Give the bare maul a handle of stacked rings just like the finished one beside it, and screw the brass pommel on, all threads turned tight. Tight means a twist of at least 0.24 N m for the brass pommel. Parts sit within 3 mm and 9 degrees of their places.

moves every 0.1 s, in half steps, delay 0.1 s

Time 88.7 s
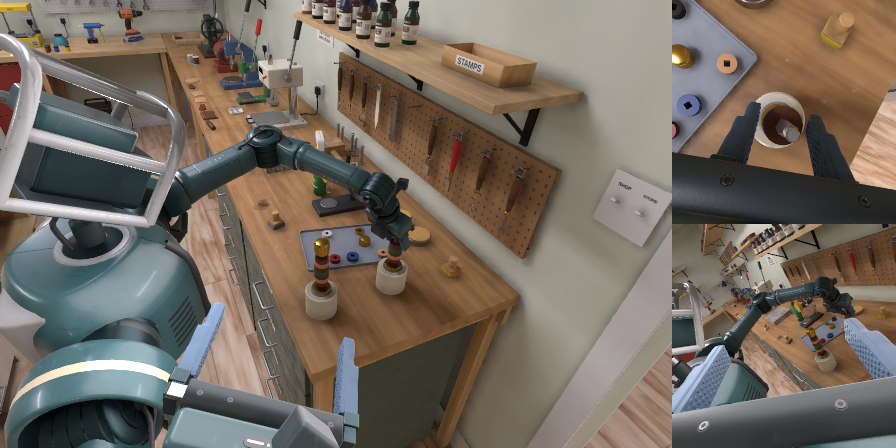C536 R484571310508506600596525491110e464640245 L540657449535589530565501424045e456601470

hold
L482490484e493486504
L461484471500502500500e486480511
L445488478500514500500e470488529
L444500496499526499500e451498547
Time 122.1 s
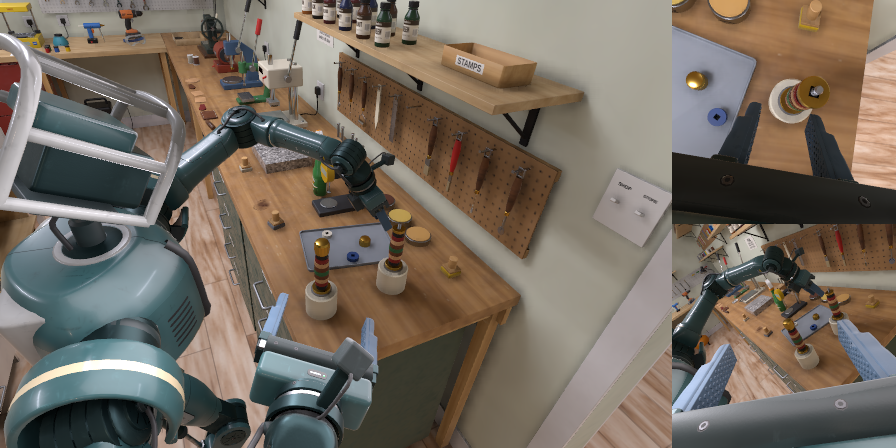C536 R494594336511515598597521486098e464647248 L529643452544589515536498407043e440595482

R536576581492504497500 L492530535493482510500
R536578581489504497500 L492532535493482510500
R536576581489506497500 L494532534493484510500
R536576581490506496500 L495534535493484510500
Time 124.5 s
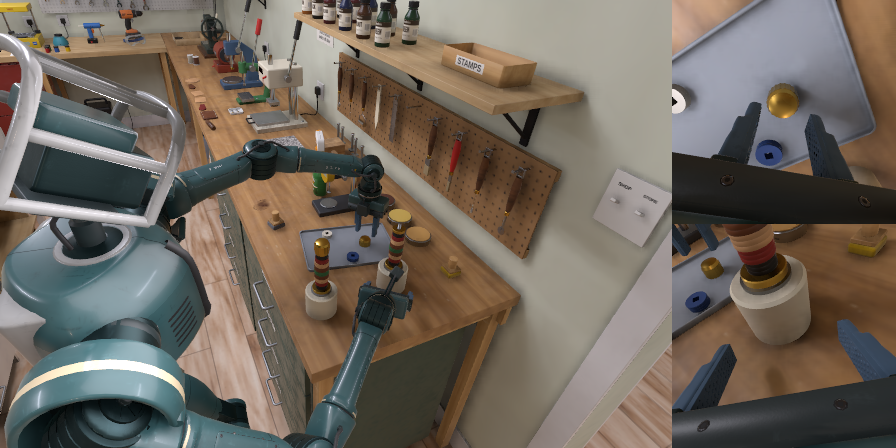C536 R534680434528547584595500469098e487666320 L523681491500600500587500451043e450614478

hold
L501518501
L503536503
L501544501
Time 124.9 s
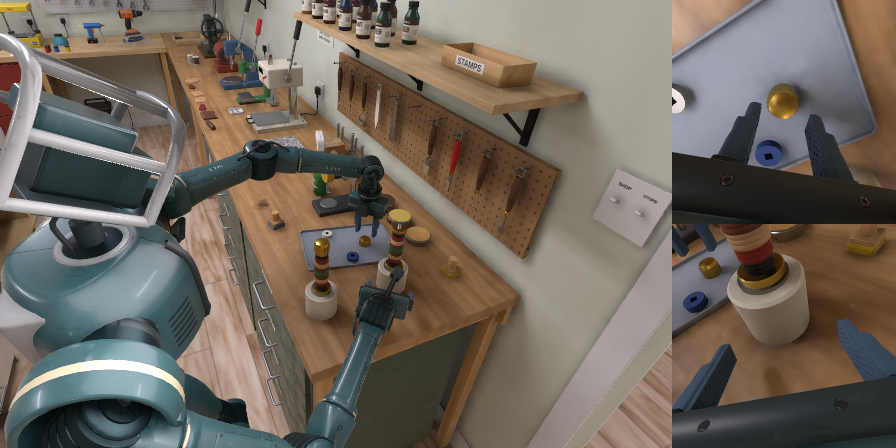C536 R534681434528547584595500468098e487666320 L523683491500600500587500451043e450615478

L501540501
L501528501
L500518500
hold
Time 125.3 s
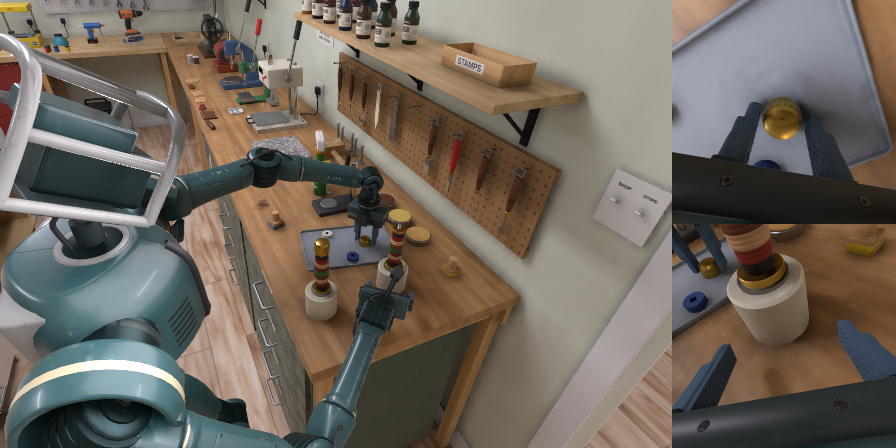C536 R534681434528547584595500468098e487666320 L523691491500600500587500451043e451619476

hold
L500500500500500500486
hold
hold
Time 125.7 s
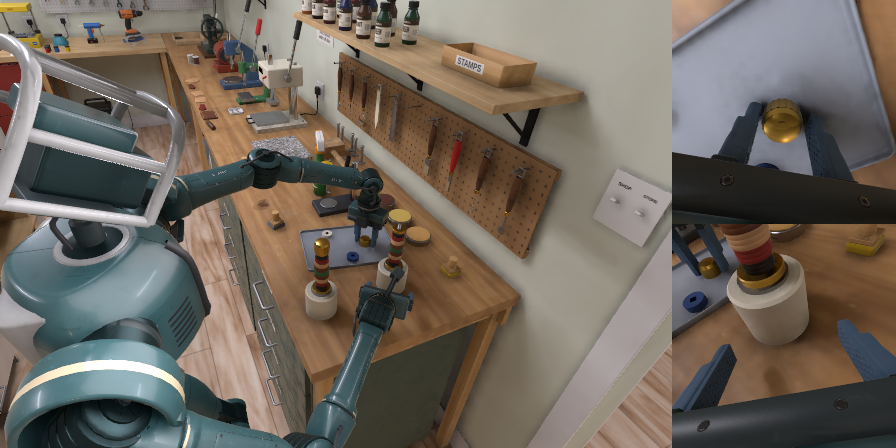C536 R534681434528547584595500468098e487666320 L523692491500600500587500451040e451620476

hold
hold
L500500500500500500492
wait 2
R498504510 L500474497
R500506520 L502446493500498500500
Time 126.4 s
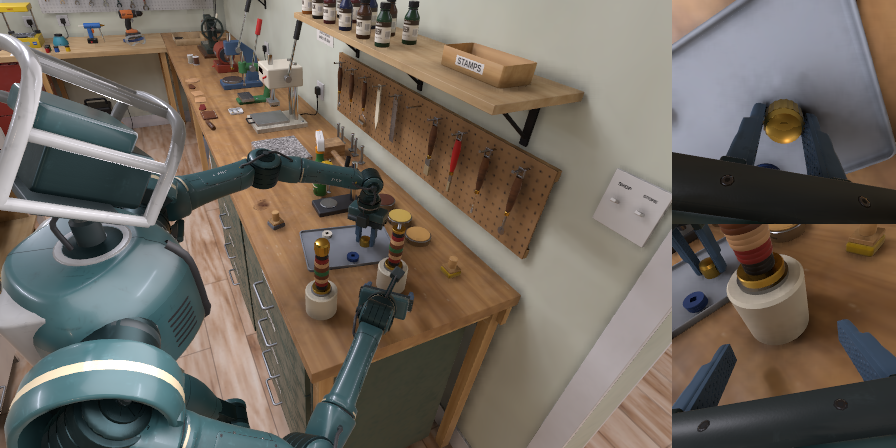C536 R534681434528547584595500468098e487666320 L523692491500600500587500451035e451620476

R499506525 L506422475500488500500
R502506526 L509414455500478500500
R504504527 L514410442500472500500
R504502524 L514412439500470500500
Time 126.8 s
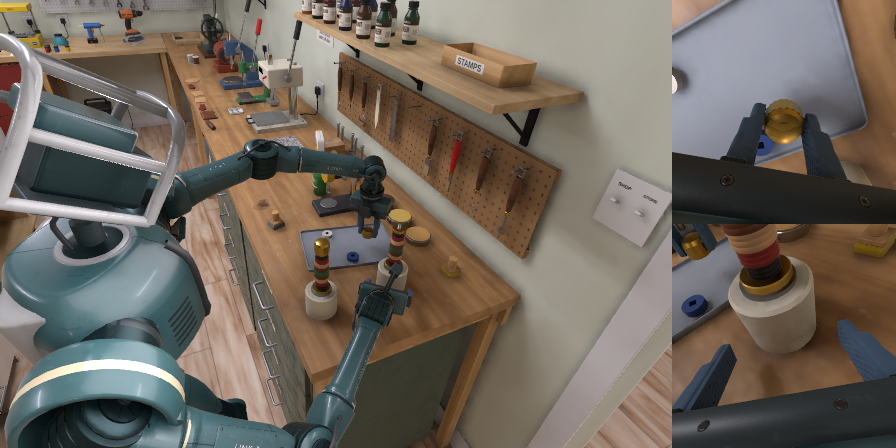C536 R534682439528547584595501468098e487665325 L525678486500600500591500459035e450612477

R505502523 L514412437499470501500
R507500521 L513414435499472501500e515454478
R508500523 L516412435500470500500e515450472
R507498521 L514414437500470500500
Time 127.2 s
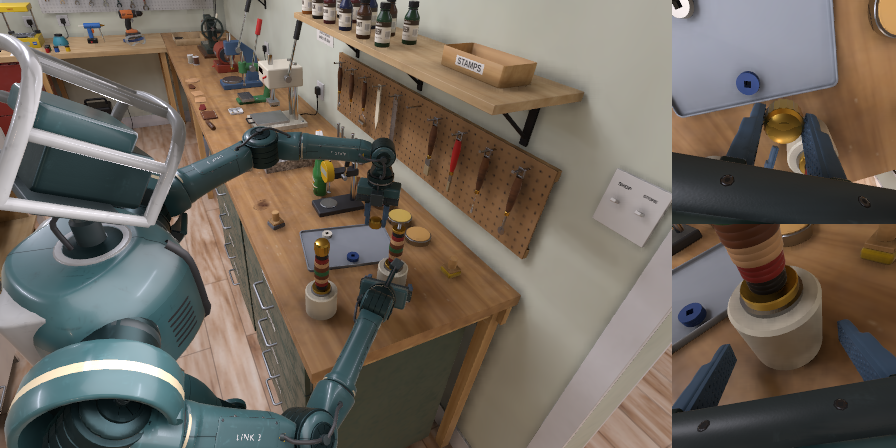C536 R536683444528547584595501468098e487663330 L528659473500600500598500479035e452603474

R508500520 L514414437500470500500
R508500520 L516416435500470500500
R509500521 L520422434500468500500
R507498521 L526434431500466500500
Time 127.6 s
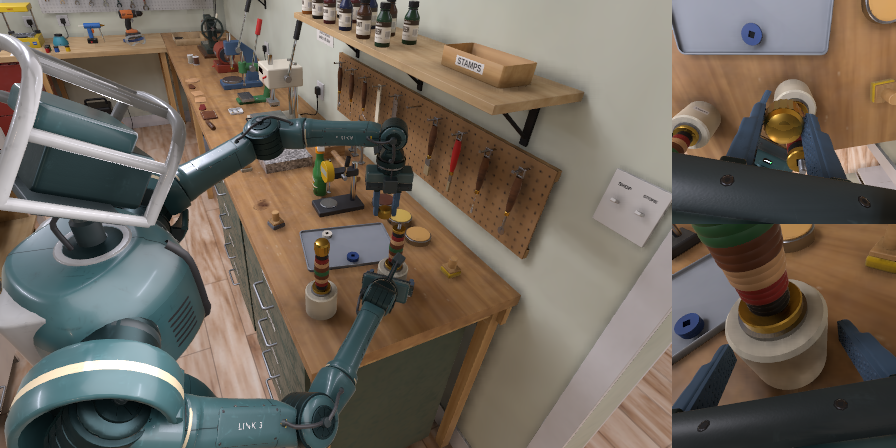C536 R537683449528547584595501468098e487660336 L531641460500600500600500501035e456594467

R507500519 L533460433500464500500
R505500517499500499473 L537488437500464500500
R505500509 L534516451500470500500
L529530467500478500500
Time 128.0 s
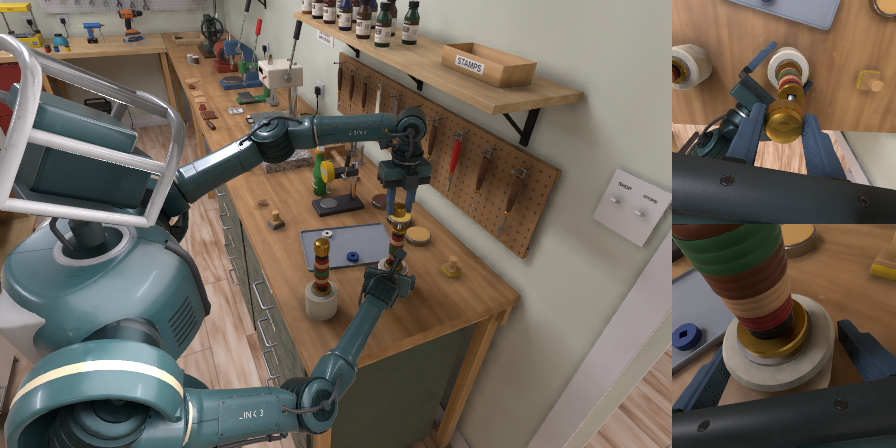C536 R538683453528547584595500468097e486657341 L537632445500600500596500527035e464590453

L519522485
R500500500
hold
hold
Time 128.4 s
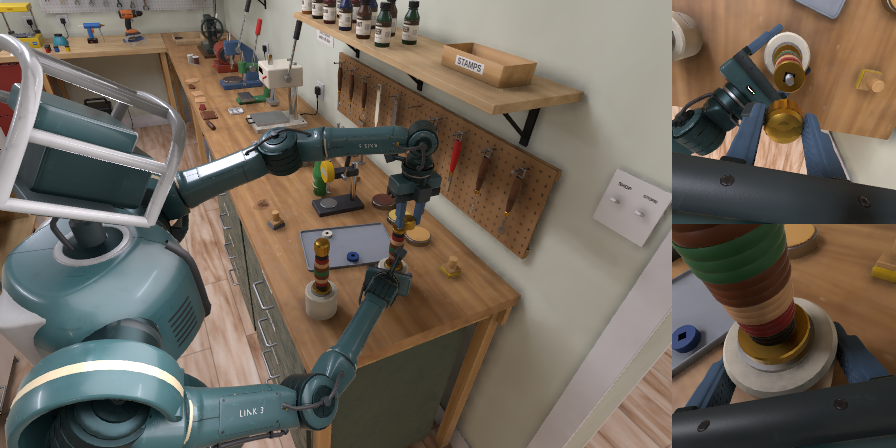C536 R539682453528547584595500469080e486656341 L542636441500600500593500536035e468593447

hold
hold
L491500517
L484502532
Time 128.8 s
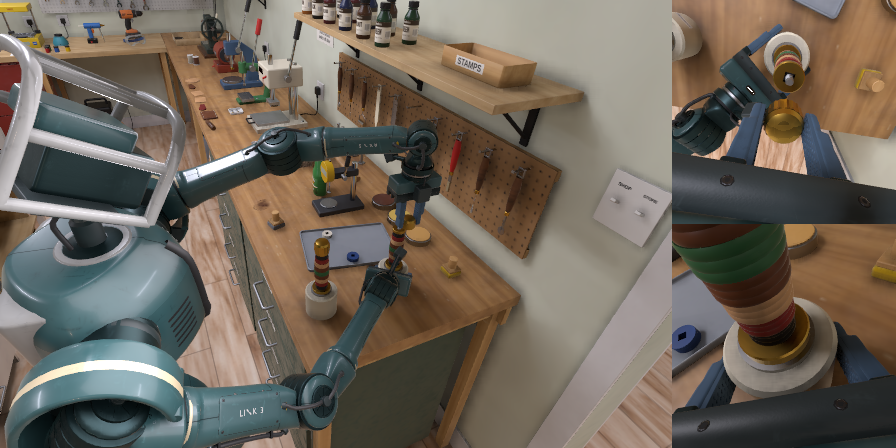C536 R539682453528547584595500469080e486656341 L541636441500600500593500536035e467593447

L484506535
L490510524
L495514513
L497516506500498500500
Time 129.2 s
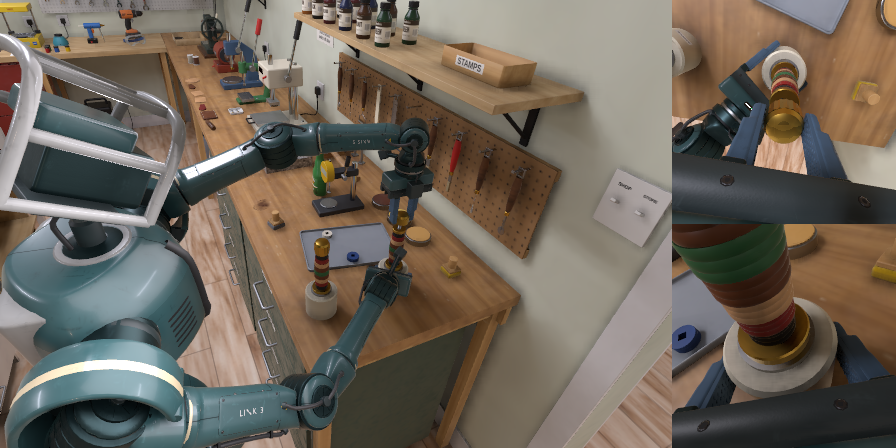C536 R539682453528547584595500468080e486656341 L539638447500600500593500536035e464593454

L499514501
L500512500
L500512500
L500510500
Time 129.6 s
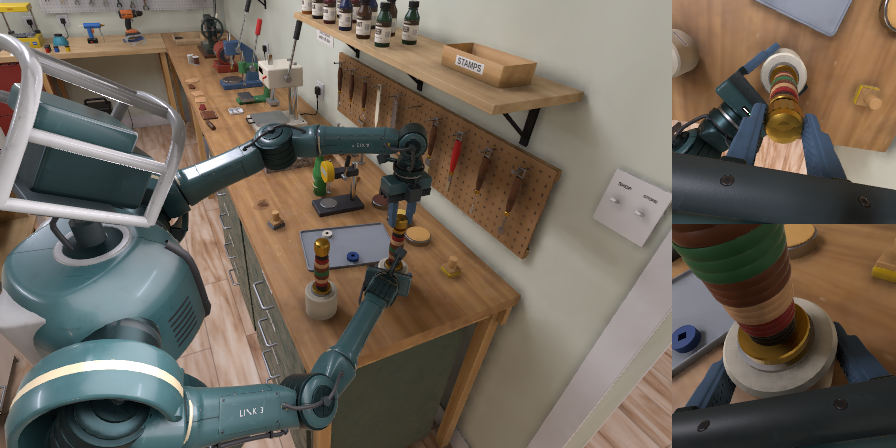C536 R539682453528547584595500468080e486656341 L539641448500600500593500537035e464594455

L500506500
hold
hold
L500504500500544500500
L500504500500586500500
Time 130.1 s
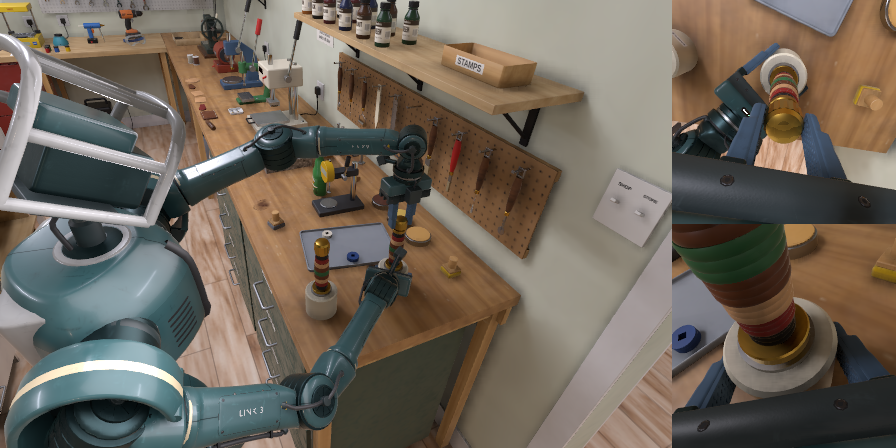C536 R539682453528547584595500468080e486656341 L539642448500600500593500537035e464595455

L500502500500606500500
L500502500500606500500
L500502500500606500500
L500502500500606500500
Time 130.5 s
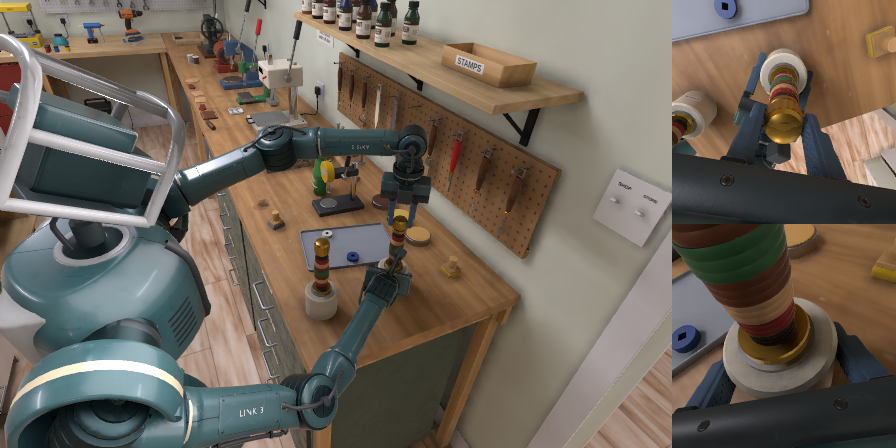C536 R539682453528547584595500468080e486656341 L539642448500600500596500470035e464596456

L500502500500606500500
L500502500500606500500
L500502500500606500500
L500502500500606500500
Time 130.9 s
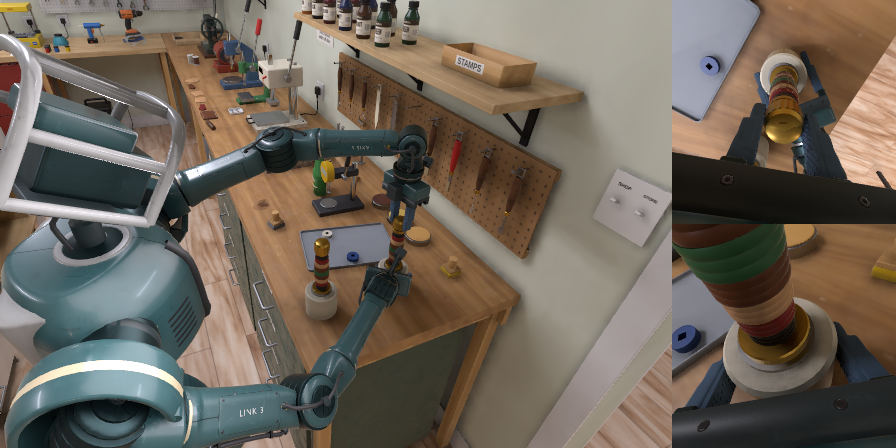C536 R539682453528547584595500468080e486656341 L539642448500600500548500412035e464597456

L500502500500606500500
L500502500500606500500
L500502500500604500500
L500502500501606499500
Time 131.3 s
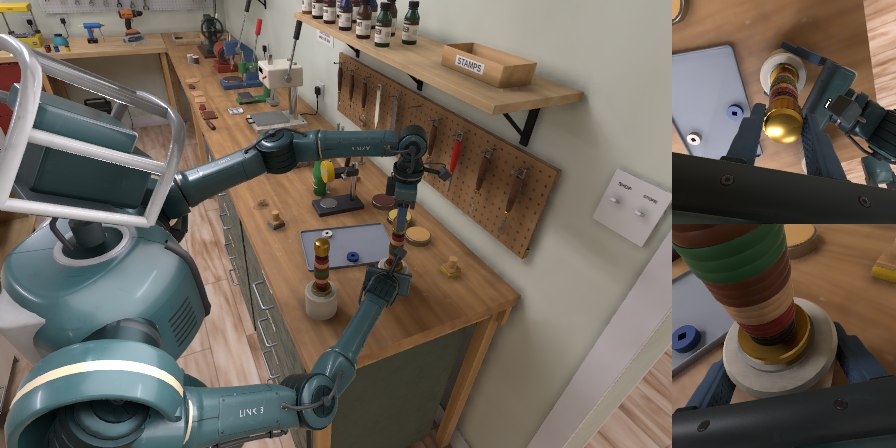C536 R539682453528547584595500468080e486656341 L539642448500600500473500404035e465597456

L500502500501606499500
L500502500500606500500
L500502500500606500500
L500502500501606499500
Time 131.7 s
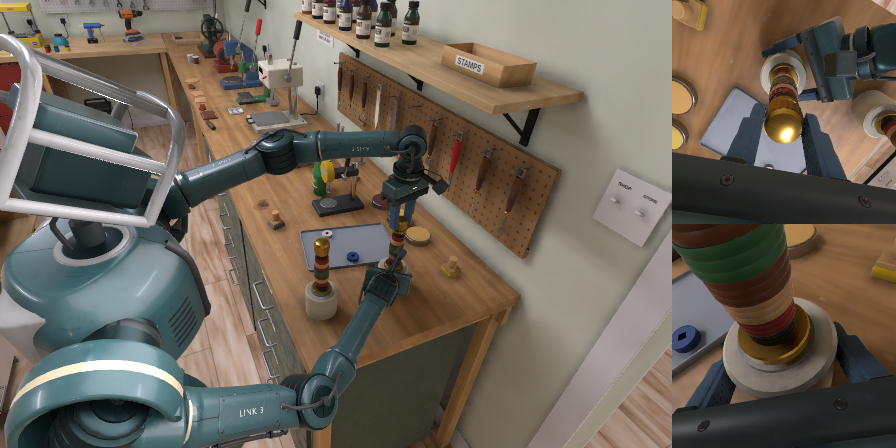C536 R539682453528547584595500468080e486656341 L539642448500600500414500449035e465598456

L500502500501606499500e500496503
L500502500500604500500
L500502500500606500500
L500502500500606500500
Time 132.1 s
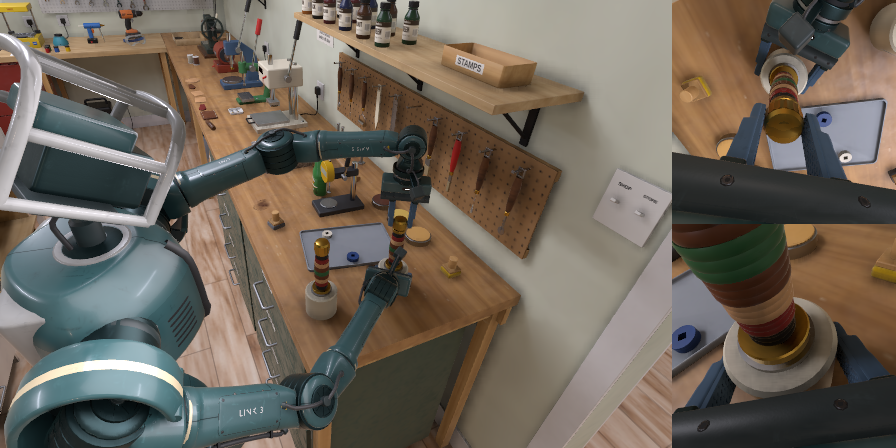C536 R539682453528547584595500468080e486656341 L538642448500600500403500524035e465598456

L500502500500606500500
L500502500500606500500
L500502500500606500500
L500502500500598500500
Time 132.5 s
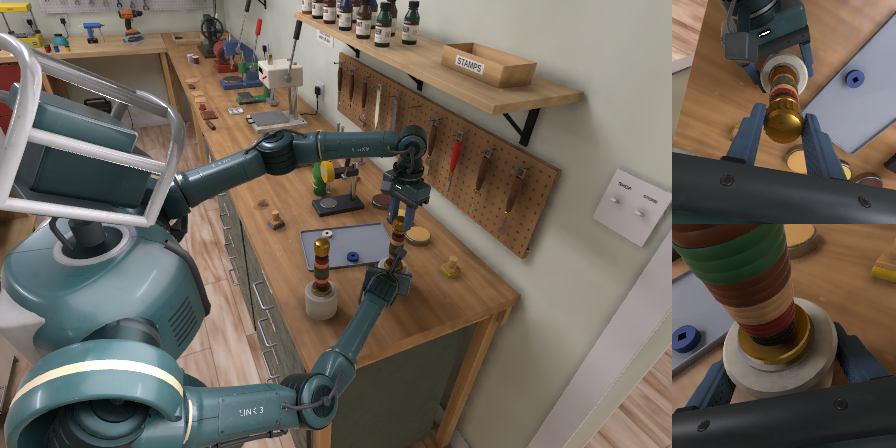C536 R539682453528547584595500468080e486656341 L538642448500600500446500584035e465599456

L500502500500562500500
hold
hold
hold
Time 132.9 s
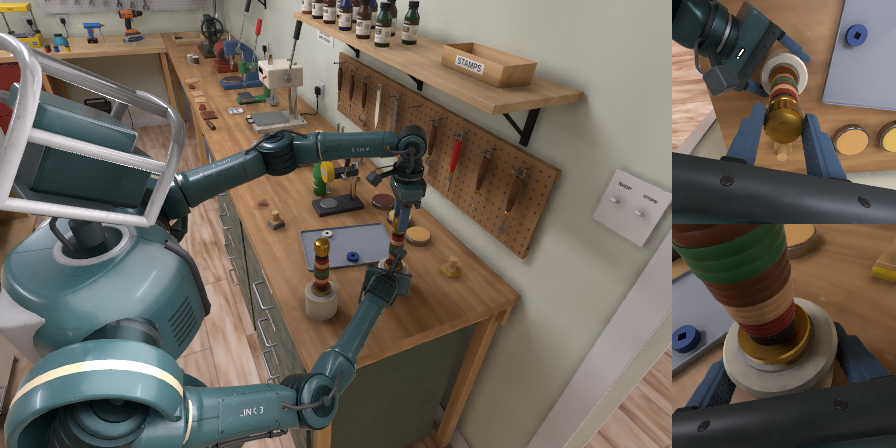C536 R539682453528547584595500468080e486656341 L538642448500600500491500600035e465599456

L500502500500500500510
L500502500500500500509
hold
hold
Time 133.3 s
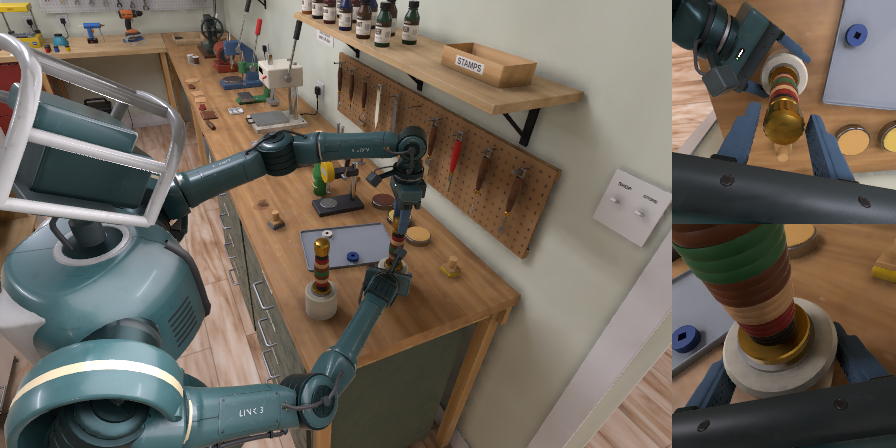C536 R539682453528547584595500468080e486656341 L538643448500600500491500600044e465599456

L500498500501474499500
L501500499501430499500
L501500499500398500500
L500500500500388500500
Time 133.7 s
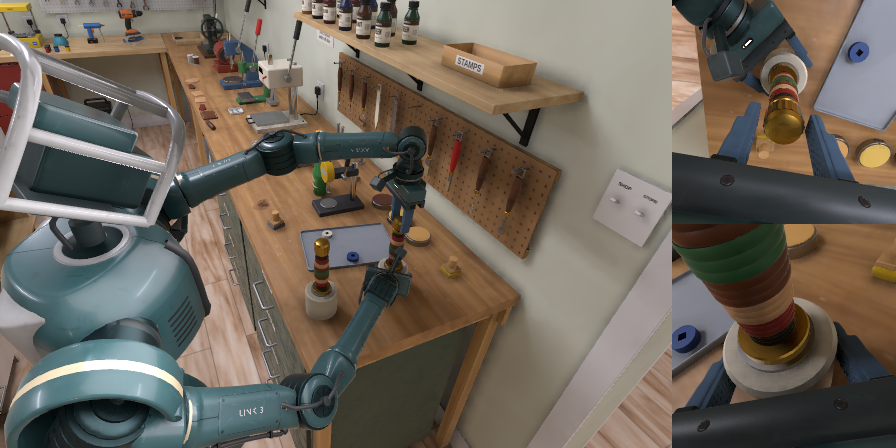C536 R539682453528547584595500468080e486656341 L538643448500600501460499592044e465599457

L500500500500386500500
L500500500499388499500
L500500500499386499500
L501500501500386500500
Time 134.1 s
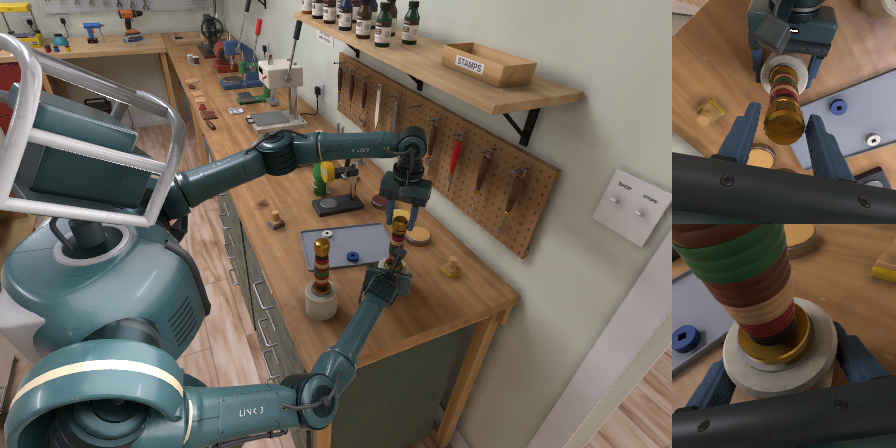C536 R539682453528547584595500468080e486656341 L538642447500600500406500533044e465599456

L501500501500386500500e499490496
L500500500500388500500
L500500500500388500500
L500500500500386500500
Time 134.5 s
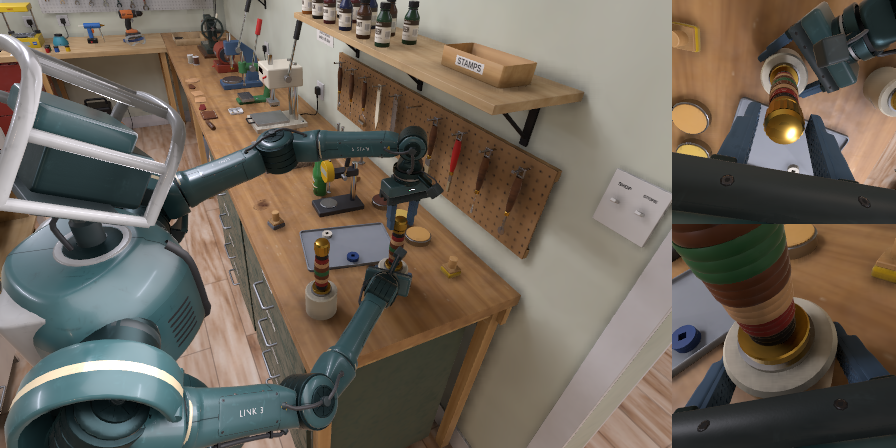C536 R539682453528547584595500468080e486657341 L539642448500600500412500453044e465597456

L500500500499384499500
L500500500499386499500
L501500501500386500500
L500500500500386500500
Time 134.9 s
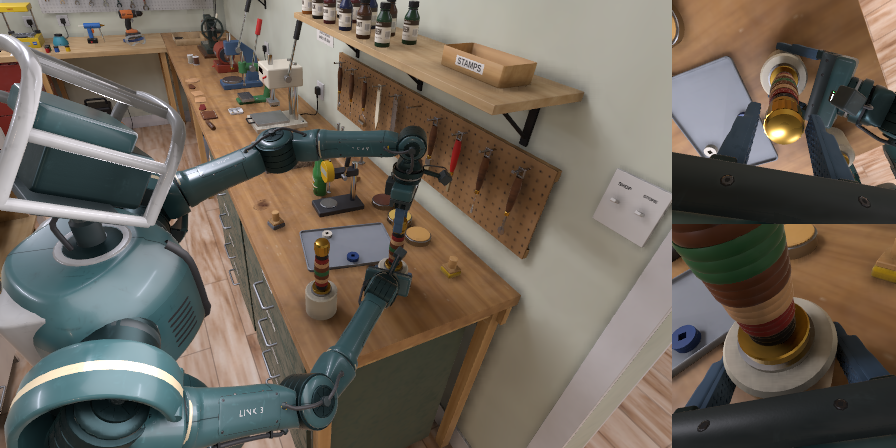C536 R539682453528547584595500468080e486657341 L539643448500600500475500403044e464597456

L500500500500386500500
L499500501500386500500
L500500500500386500500
L500500500500386500500
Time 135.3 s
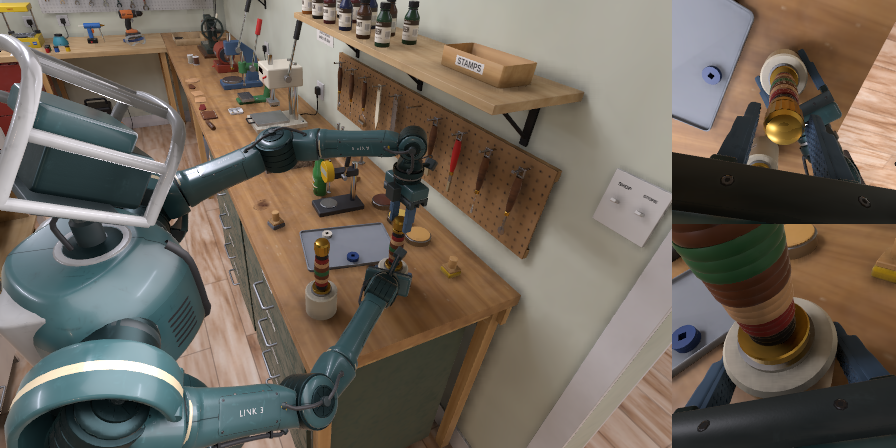C536 R539682453528547584595500468080e486657341 L539642448500600500555500416044e464596456

L500500500500386500500
L500500500500386500500
L500500500500386500500
L500500500500386500500
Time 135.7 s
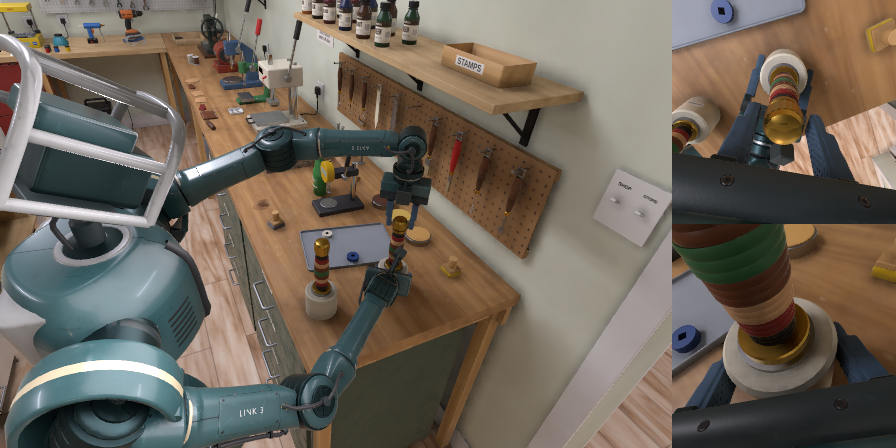C536 R539682453528547584595500468080e486657341 L539642448500600500599500483044e464596456

L499500499500386500500
L499500499500388500500
L499500501500412500500
L500500500500454500500
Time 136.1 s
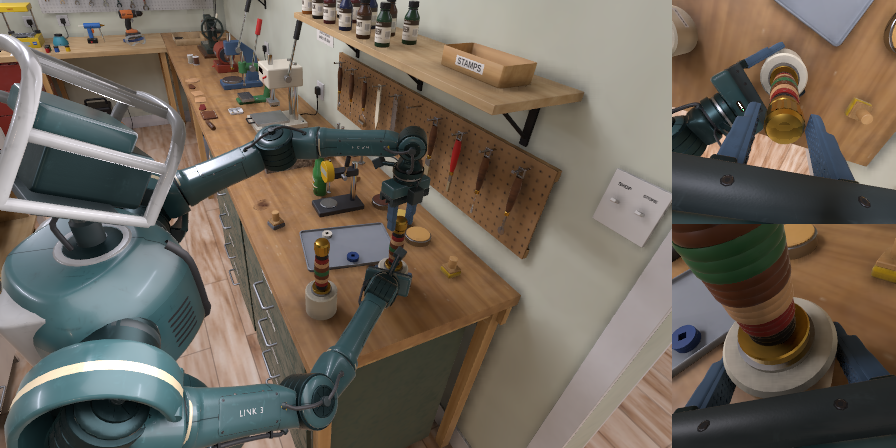C536 R539682453528547584595500468080e486656341 L538642448500600501580500560044e464595456

L500500500
hold
L500500500500500500485
hold
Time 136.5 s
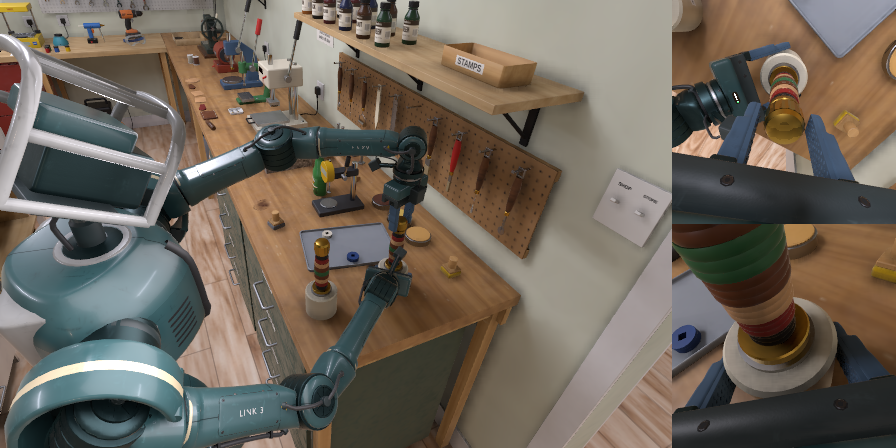C536 R539682453528547584595500468080e486657341 L538642448500600501572500569044e464595456

hold
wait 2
L500500500500502500492
hold
hold
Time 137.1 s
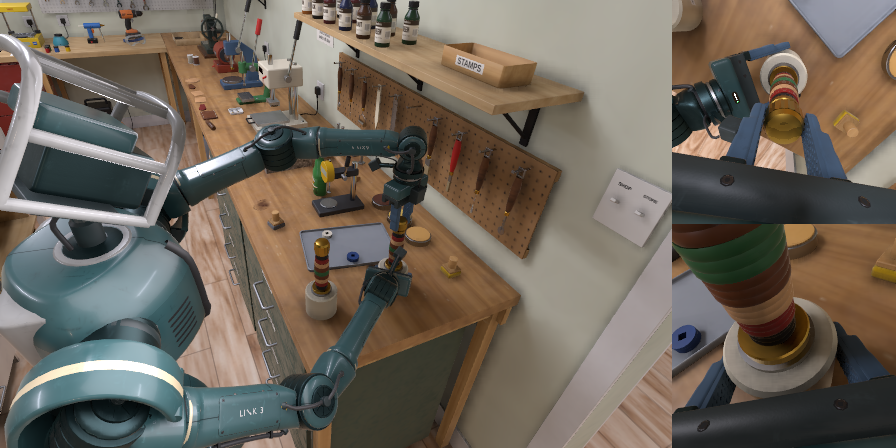C536 R539682453528547584595500468080e486657341 L539642448500600501573500569035e464595456

L500500500500546500500
L500500500500592500500
L500500500500612500500e499498501
L500500500500614500500
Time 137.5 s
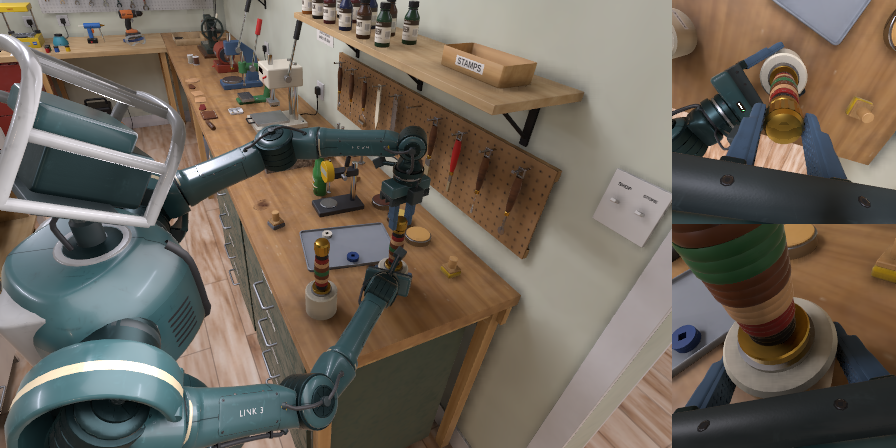C536 R539682453528547584595500468080e486657341 L539642448500600500591500542035e464595456

L500500500500616500500
L500500500500616500500
L500500500500614500500
L501500501500614500500
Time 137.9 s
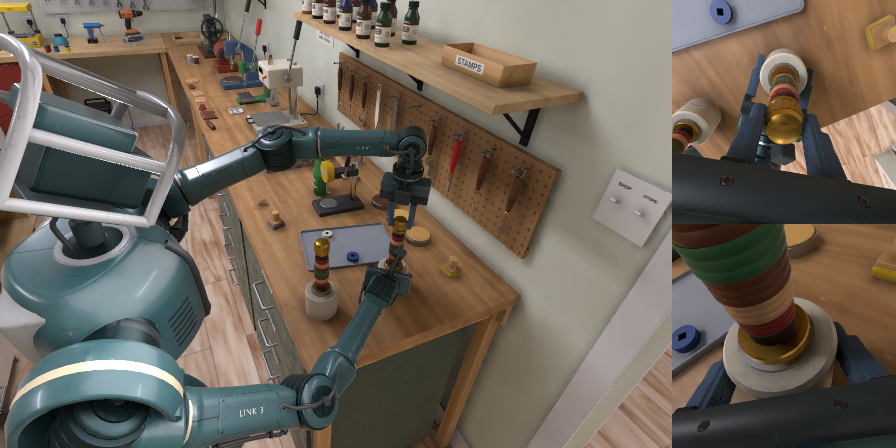C536 R539682453528547584595500468080e486656341 L539642448500600500592500462035e464596456

L501500501500614500500
L500500500500614500500
L500500500501614501500
L500500500501614501500
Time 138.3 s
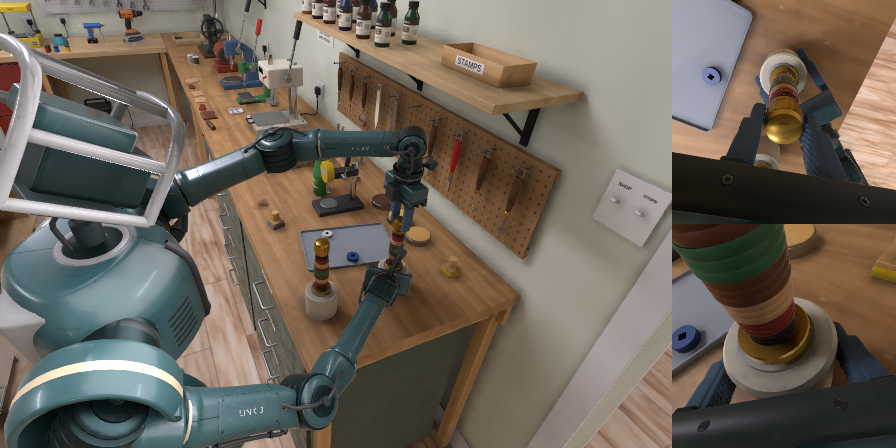C536 R539682453528547584595500468080e486656341 L539643448500600500534500406035e464597456

L500500500500614500500
L500500500501614499500
L501500499501614499500
L501500499500614500500
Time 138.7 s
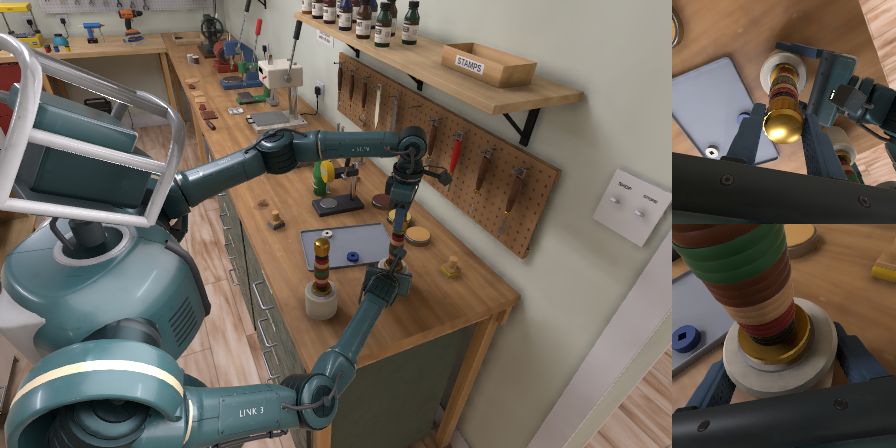C536 R539682453528547584595500468080e486656341 L539643448500600500454500411035e464598456

L501500499500614500500
L501500499500616500500
L500500500500614500500
L500500500500614500500
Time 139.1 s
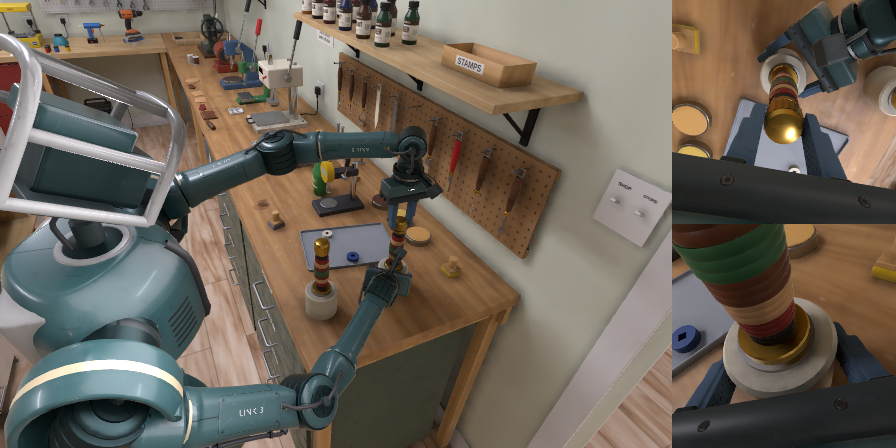C536 R539682453528547584595500468080e486656341 L539643448500600500404500474035e465598456

L500500500500616500500
L500500500501616499500
L500500500500614500500
L500500500500614500500
